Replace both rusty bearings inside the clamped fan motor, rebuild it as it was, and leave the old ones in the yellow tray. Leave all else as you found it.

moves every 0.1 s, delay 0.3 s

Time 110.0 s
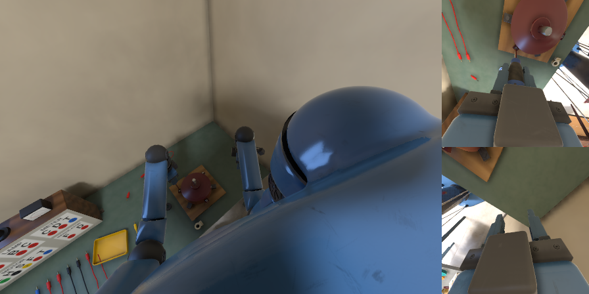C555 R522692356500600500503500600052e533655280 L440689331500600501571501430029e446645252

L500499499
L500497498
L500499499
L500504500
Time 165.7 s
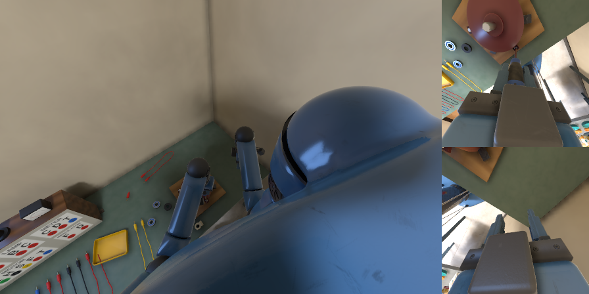C555 R522692356500600500503500600052e533655280 L479689317500600500600500496029e458649242

L501501501500439500500
L501501501501439500500
L501501501501440500500
L500501501501440500500
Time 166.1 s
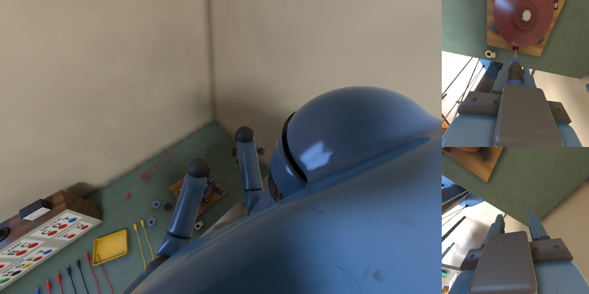C555 R522692356500600500503500600052e533655280 L480689317500600500565500576029e459648242

L500500501501444500500
L500497501500464500500
L500494501500491500500
L500494500500523500500
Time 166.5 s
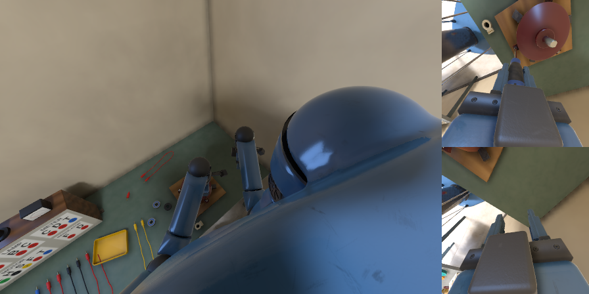C555 R522692356500600500503500600052e533655280 L480689317500600500481500598029e459648243

L500497498500547500500
L500499498500557500500
L500500498500559500500
L499500499500559500500
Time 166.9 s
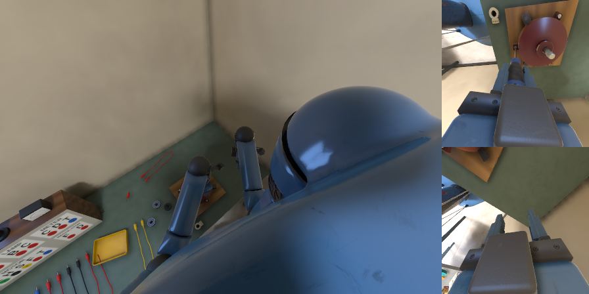C555 R522692355500600500503500600052e533655279 L480687317500600500466500594029e459648243

L499500499500559500500
L499499499500559500500
L499499499500559500500
L499500500500559500500
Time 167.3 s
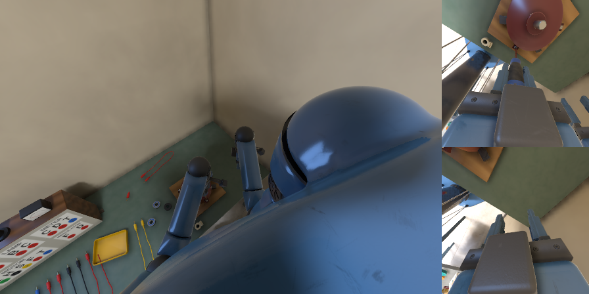C555 R522692356500600500503500600052e533655280 L480687317500600501551500586029e459648242

L499500500500560501500
L499499500500560501500
L499499500500559500500
L499500501500559500500
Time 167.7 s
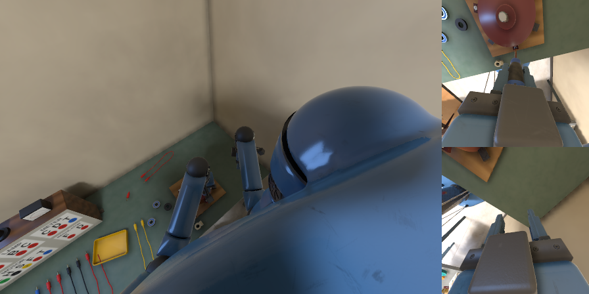C555 R522692356500600500503500600052e533655279 L479687317500600501599499514029e458648242

L499500501500556500500
L499503500500540500500
L500506500500522500500
L500505500500509501500
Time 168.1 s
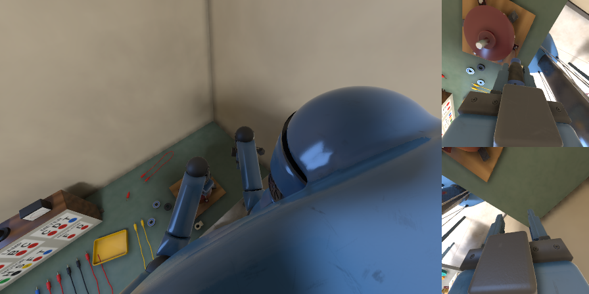C555 R522692356500600500503500600052e533655279 L479687317500600500572500431029e458648242

hold
L500501500
L500501500500500500500
hold
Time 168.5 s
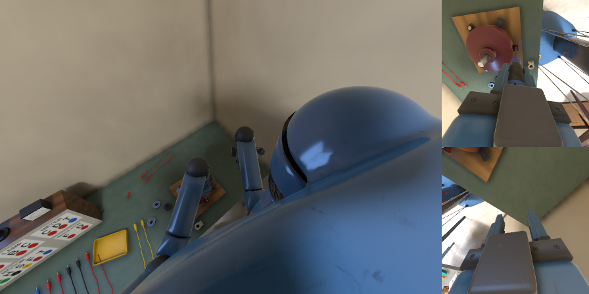C555 R522692356500600500503500600052e533655280 L479689317500600500539500408029e458648242

L500501500500496500500
L500501499501475500500
L500501499501452500500
L501501499500442500500
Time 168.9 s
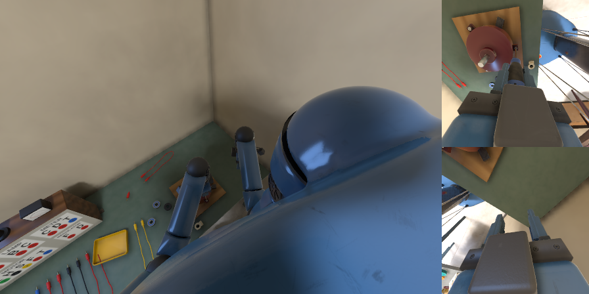C555 R522692356500600500503500600052e533655280 L479689317500600500539500408029e458648242

L501501499500440500500
L501501500500440500500
L501501500500440499500
L501501500500439499500
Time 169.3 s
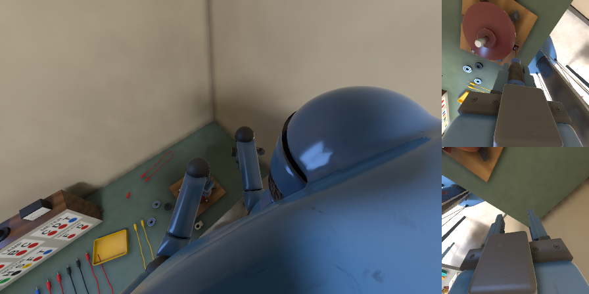C555 R522692356500600500503500600052e533655280 L479689317500600500589500454029e458649242

L501501500500439500500
L501501501500440500500
L501501501500440500500
L501501501501440500500
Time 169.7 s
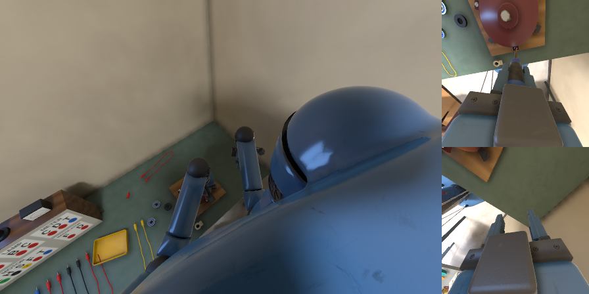C555 R522692356500600500503500600052e533655280 L479689317500600500591500541029e459649242

L501501501501439500500
L500501501501439500500
L500500501501444499500
L500497501501465500500
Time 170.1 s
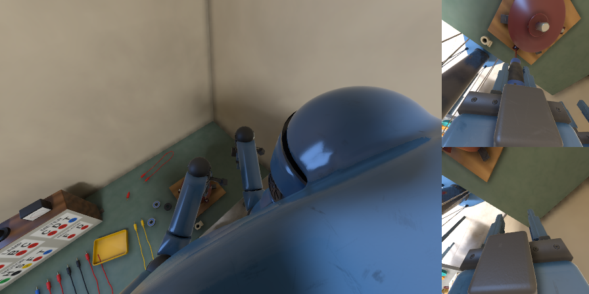C555 R522692356500600500503500600052e533655280 L480689317500600500525500597029e459648242

L500494501500491500500
L500494500500522500500
L500497498500547500500
L500499498500557500500
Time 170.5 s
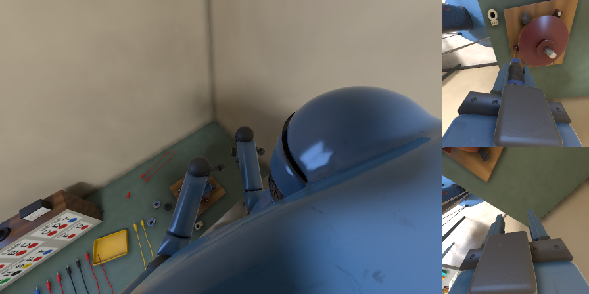C555 R522692356500600500503500600052e533655279 L480688317500600500462500593029e459648242

L500500498500559500500
L500500499500559500500
L499500499500559500500
L499499499500559500500
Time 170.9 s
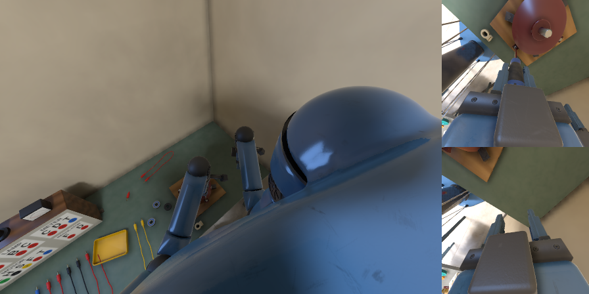C555 R522692356500600500503500600052e533655280 L480687317500600500529500596029e459648242

L499499499500559500500
L499500500500559501500
L498500500500560501500
L499499500500560500500
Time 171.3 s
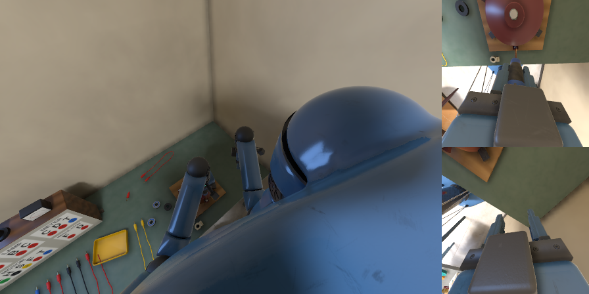C555 R522692356500600500503500600052e533655279 L480687317500600500593499537029e459648242

L499499501500559500500
L499500501500559500500
L499500501500556500500
L500503500500540500500
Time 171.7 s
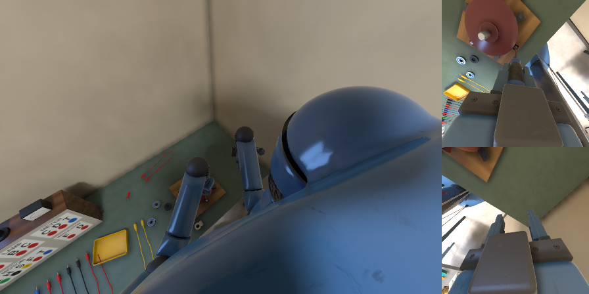C555 R522692356500600500503500600052e533655279 L479687317500600500587500450029e458648242

L500506500500522500500
L500505500500509500500
hold
hold
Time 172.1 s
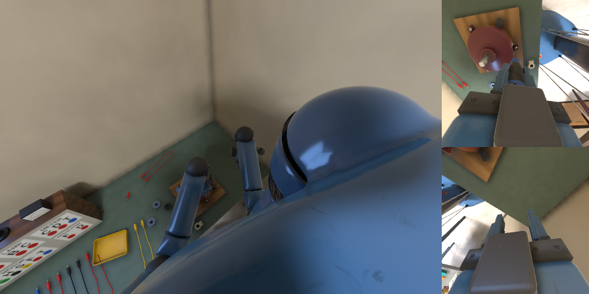C555 R522692356500600500503500600052e533655279 L479688317500600500534500406029e458648242

L500501499500475500500
L501501499500450500500
L501501499500442500500
L501501499500440500500
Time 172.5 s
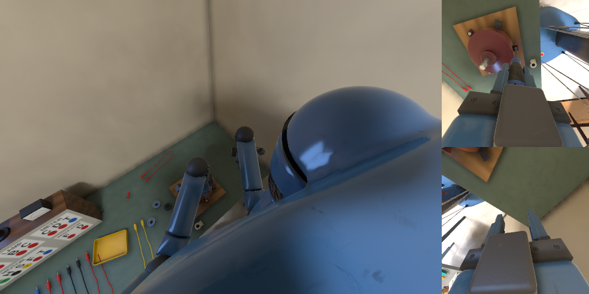C555 R522692356500600500503500600052e533655280 L479689317500600500534500406029e458648242

L501501499500440500500
L501501500500440500500
L501501500500440500500
L501501500500440500500
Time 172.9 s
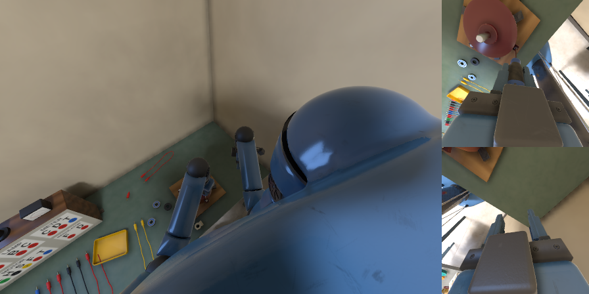C555 R522692356500600500503500600052e533655280 L479689317500600500594500466029e458649242

L501501500500439500500
L501501501500439500500
L501501501500440500500
L500501501501440500500
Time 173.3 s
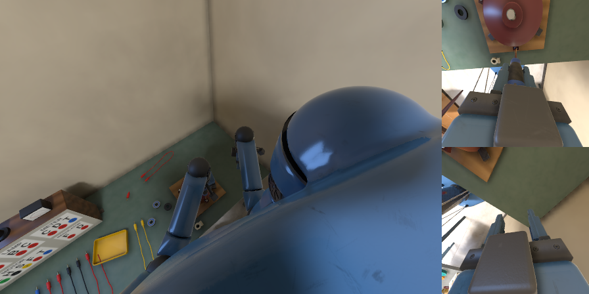C555 R522692356500600500503500600052e533655280 L479688317500600500585500552029e459648242

L500501501501440500500
L500500501501444500500
L500497501501465500500
L500494500500491500500
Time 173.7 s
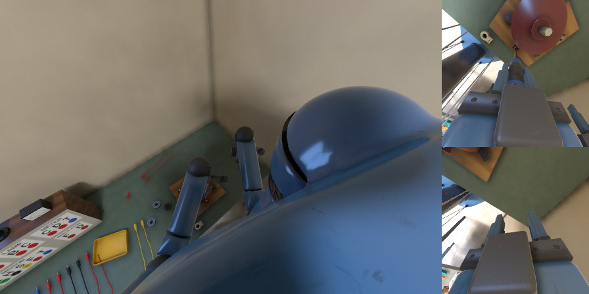C555 R522692356500600500503500600052e533655280 L480688317500600500512500599029e459648243

L500494500500523500500
L500497499500547500500
L500499498500557500500
L500499498500559500500
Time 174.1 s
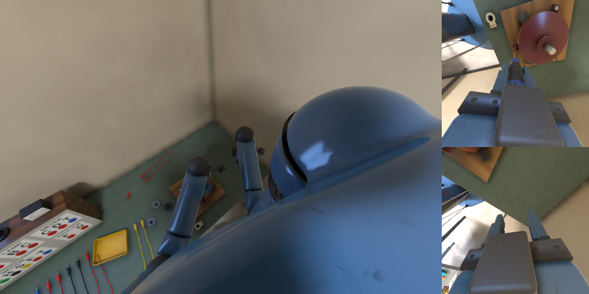C555 R522692355500600500503500600052e533655279 L480687317500600500477500597029e459648243

L499500499500559500500
L499500499500559500500
L499500499500559500500
L499500500500559500500
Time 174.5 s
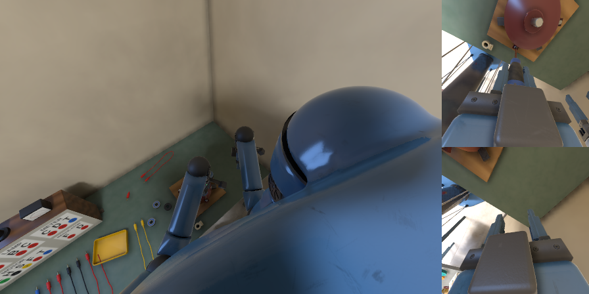C555 R522692356500600500503500600052e533655280 L480687317500600500559500581029e459648242

L499499500500559500500
L499499500500560501500
L499500500500560501500
L499500500500559500500
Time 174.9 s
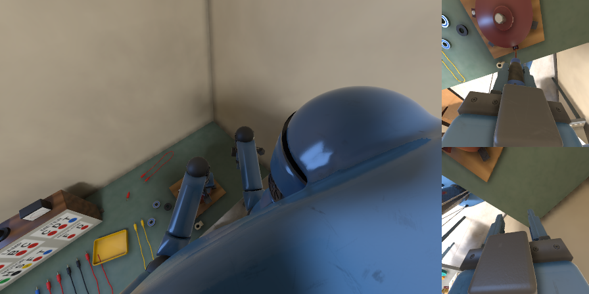C555 R522692356500600500503500600052e533655279 L479687317500600500600500505029e459648242

L499499501500559500500
L499500501500556500500
L500503501500540500500
L500506500500522500500
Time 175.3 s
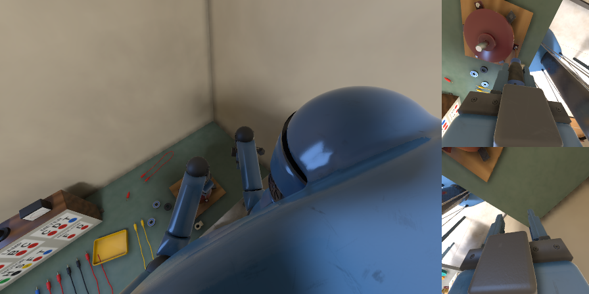C555 R522692356500600500503500600052e533655279 L479687317500600500566500425029e458648242

L500505500500509500500
hold
L500503500500500500500
hold
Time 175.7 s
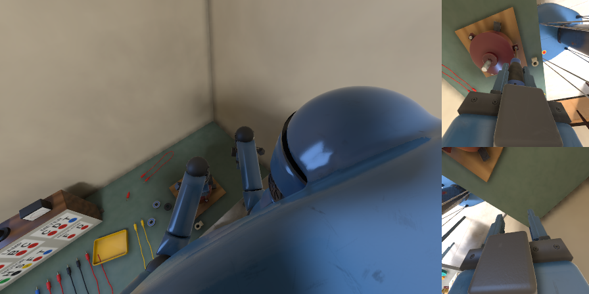C555 R522692356500600500503500600052e533655280 L479688317500600500521500402029e458648242

L500503500500496500500
L500503499500475500500
L500503499500452500500
L500503498500442500500
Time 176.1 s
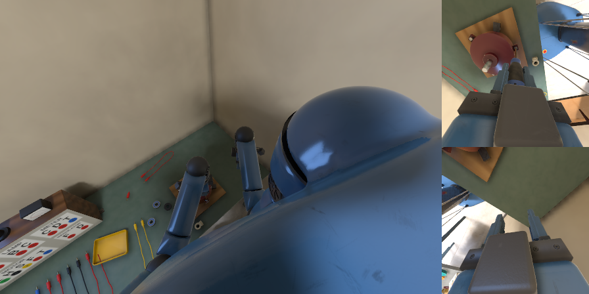C555 R522692356500600500503500600052e533655280 L479688318500600500520500402029e458648243

L500503498500440500500
L501503499500439500500
L501503499500439500500
L501503499500440500500
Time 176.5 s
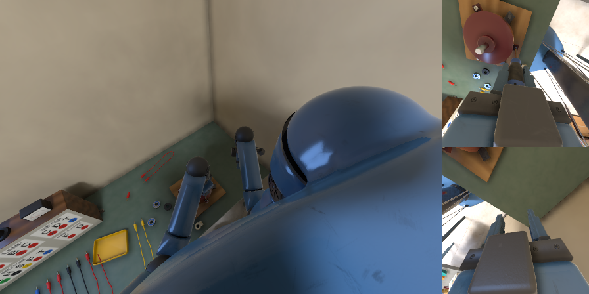C555 R522692356500600500503500600052e533655280 L479688317500600500578500437029e458648243

L501503499500439500500
L501503500500439499500
L501503500500439499500
L501503500500439500500
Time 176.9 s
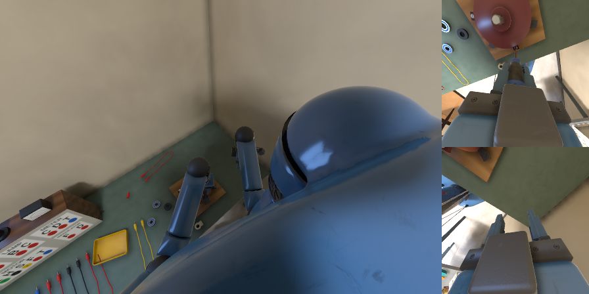C555 R522692356500600500503500600052e533655280 L479688317500600500598500522029e459648242

L501503500500440500500
L500503501501440500500
L500502501501443500500
L500499501500464500500
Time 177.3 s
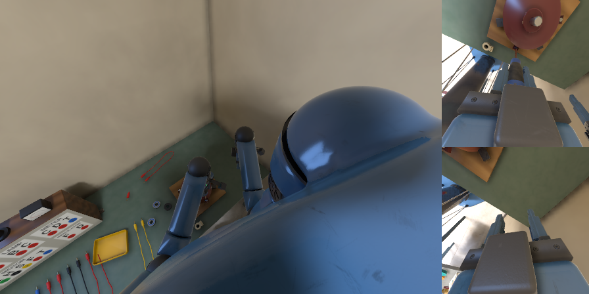C555 R522692356500600500503500600052e533655280 L480688317500600500544500590029e459648243

L500496500500491500500
L500495500500522500500
L500497499500546500500
L500499499500557500500
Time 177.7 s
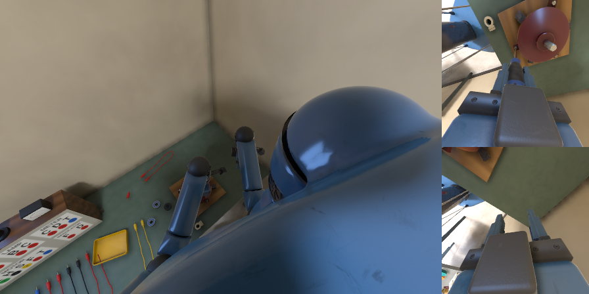C555 R522692356500600500503500600052e533655280 L480688317500600500482500598029e459648243

L500500498500559500500
L499500499500559500500
L499500499500559500500
L499500499500559500500
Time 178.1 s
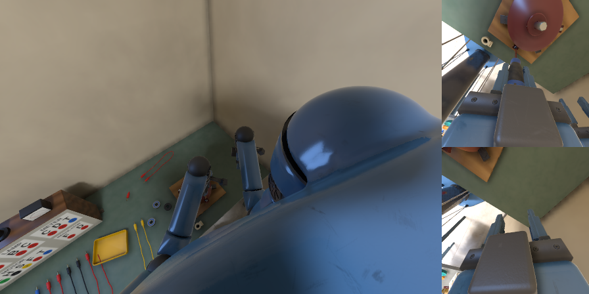C555 R522692356500600500503500600052e533655280 L480687317500600500548500588029e459648243

L499499500500560500500
L498499500500560500500
L499499500500559500500
L499500500500559501500
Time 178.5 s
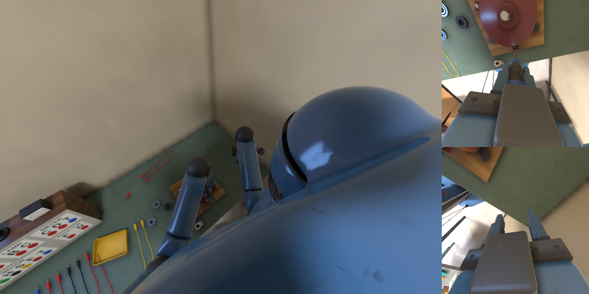C555 R522692356500600500503500600052e533655279 L479687316500600500598500517029e459648242

L499500501500559501500
L499500501500559500500
L499500501500556500500
L500503501500541500500
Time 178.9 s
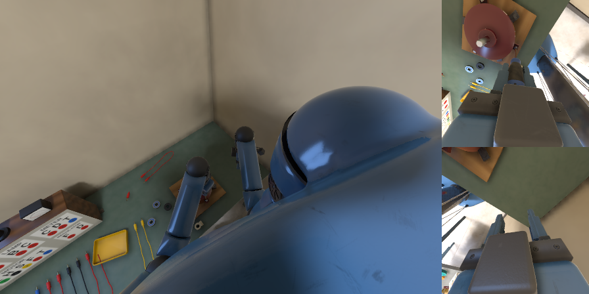C555 R522692356500600500503500600052e533655280 L479687317500600500575500434029e458648242

L500506500500524500500
L500505500500511500500
hold
hold
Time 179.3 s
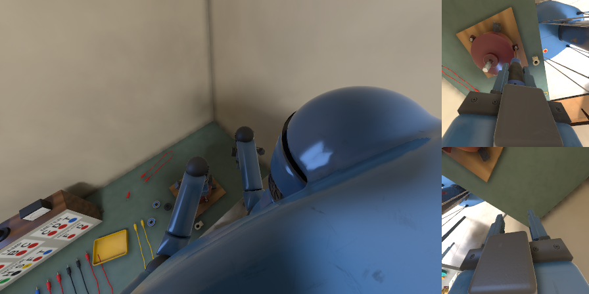C555 R522692356500600500503500600052e533655279 L479688317500600500514500401029e458648242

hold
L500503499500475500500
L500503498500450500500
L500503498500441500500
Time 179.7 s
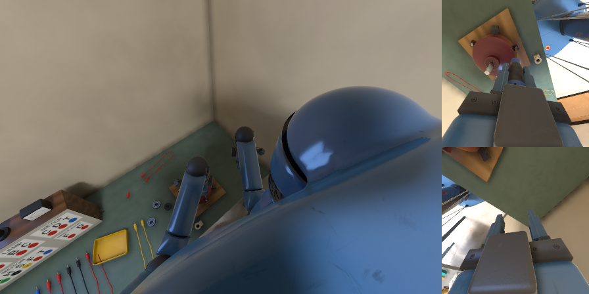C555 R522692356500600500503500600052e533655280 L479688318500600500507500400029e458648243

L500503498500439500500
L501503499500439500500
L501503499500440500500
L501503499500439499500
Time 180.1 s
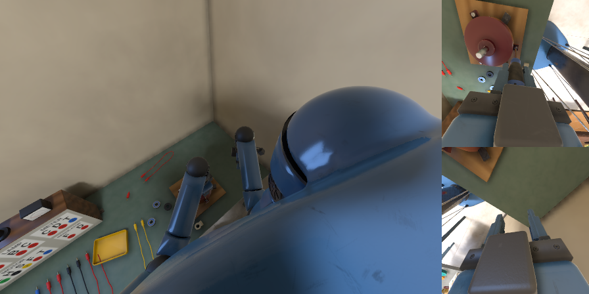C555 R522692356500600500503500600052e533655280 L479688317500600500570500428029e458648242

L501503499500439499500
L501503499500440500500
L501503500500440500500
L501503500500439500500
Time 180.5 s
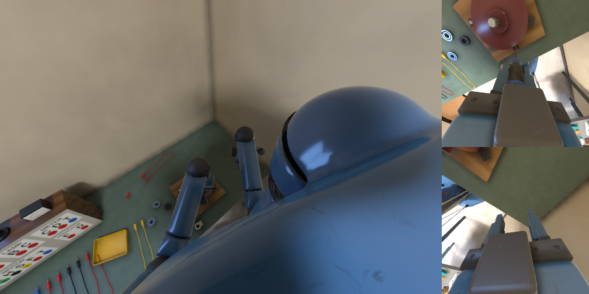C555 R522692356500600500503500600052e533655280 L479688317500600500599500510029e458648242

L501503500500439500500
L501503500501439500500
L500502501501444499500
L500499501500465499500
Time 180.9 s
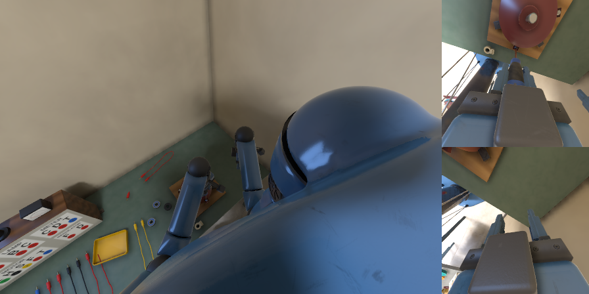C555 R522692356500600500503500600052e533655280 L480688317500600500554500584029e459648242

L500496500500490500500
L500495500500521500500
L500498499500547500500
L500499499500557500500
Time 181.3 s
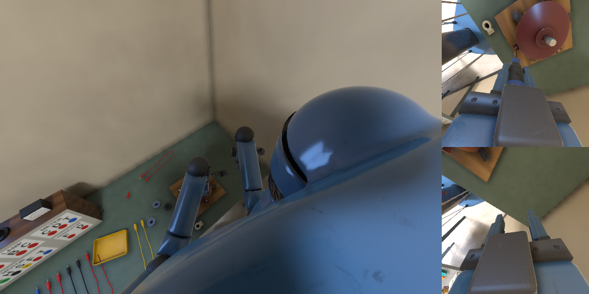C555 R522692356500600500503500600052e533655280 L480687317500600500494500600029e459648243

L499499499500559500500
L499499499500559500500
L499500499500559500500
L499500499500559500500
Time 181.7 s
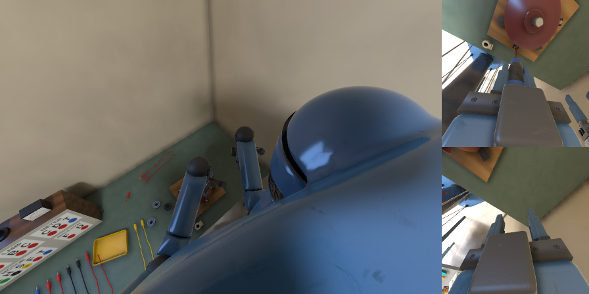C555 R522692356500600500503500600052e533655280 L480687317500600500558500581029e459648242

L499500500500559500500
L499500500500560500500
L499499500500560500500
L499499501500559500500
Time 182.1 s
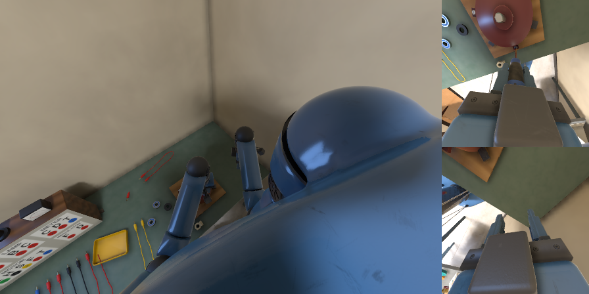C555 R522692356500600500503500600052e533655279 L479687316500600500600500505029e459648242

L499499501501559500500
L499500501501559500500
L499501501500556501500
L500503501500542501500
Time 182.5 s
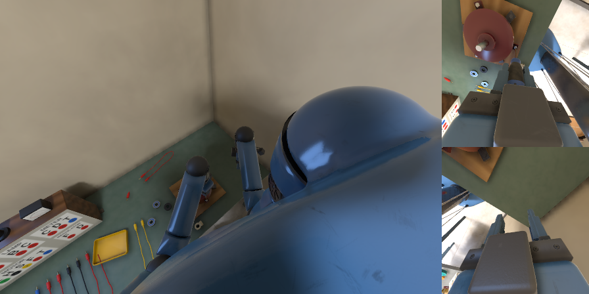C555 R522692356500600500503500600052e533655280 L479686317500600500566500425029e458648242

L501506500500524500500
L500505499500511500500
hold
hold
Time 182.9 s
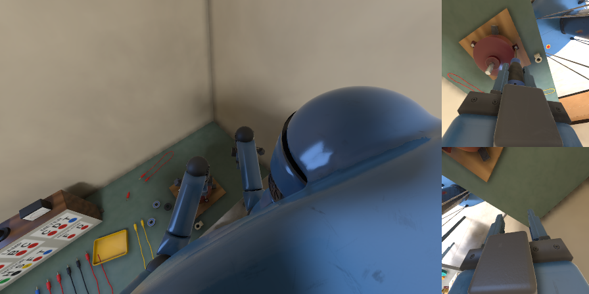C555 R522692356500600500503500600052e533655279 L479688317500600500501500400029e458648242

L500501499500475500500
L500501499500451500500
L500501499500443500500
L500501499500442500500
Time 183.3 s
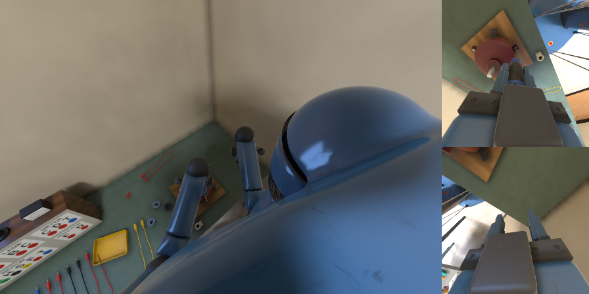C555 R522692356500600500503500600052e533655280 L479688317500600500500500400029e458648242

L500501499500442500500
L501501499500442500500
L501501499500442500500
L501501499500442500500
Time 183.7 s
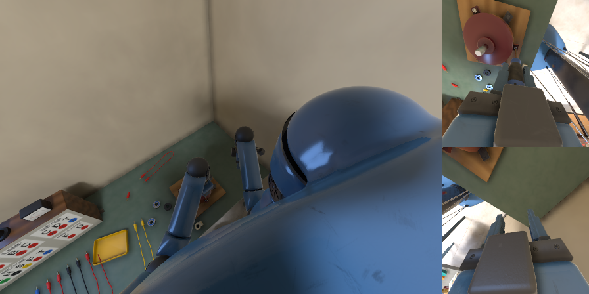C555 R522692356500600500503500600052e533655280 L479688317500600500574500433029e458648242

L501501499500441499500
L501501500500442499500
L501501500500442500500
L501501500500442500500
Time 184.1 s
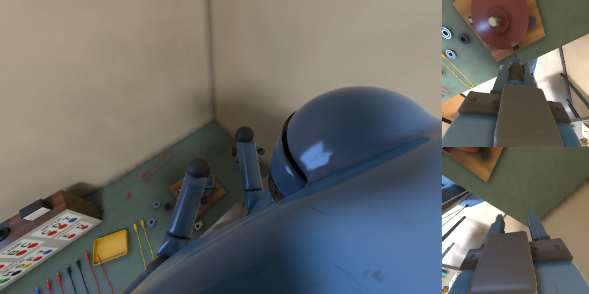C555 R522692356500600500503500600052e533655280 L479688317500600500599500513029e459648242

L501501501500442500500
L501500501500442500500
L500500501500441500500
L500500501501442500500
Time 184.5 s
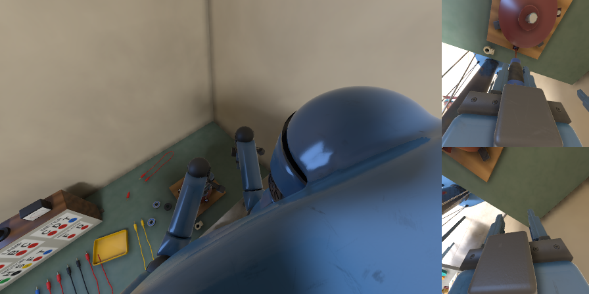C555 R522692356500600500503500600052e533655280 L480688317500600500555500584029e459648242

L500500501501443500500
L500500501500443500500
L499500501500443500500
L499500500500447500500
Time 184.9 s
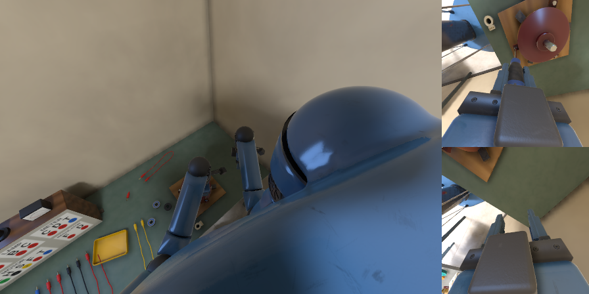C555 R522692356500600500503500600052e533655279 L480688317500600500471500596029e459648242

L499500500500467500500
L500500500500488500500
hold
hold
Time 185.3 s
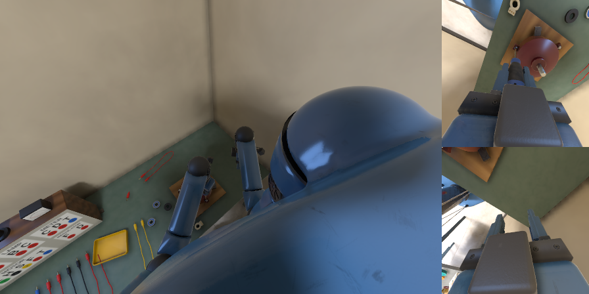C555 R522692356500600500503500600052e533655279 L480688318500600500411500546029e459648243

L500496500500503500500
L500491501500505500500
L500484503501507499500
L501481506501511498500
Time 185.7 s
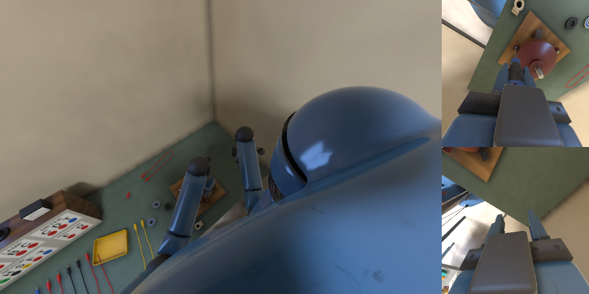C555 R522692356500600500503500600052e533655280 L480688318500600500410500543029e459648243

L501488515502526495500
L500496524504542492500
L500500528506550490500
L500501529507551490500
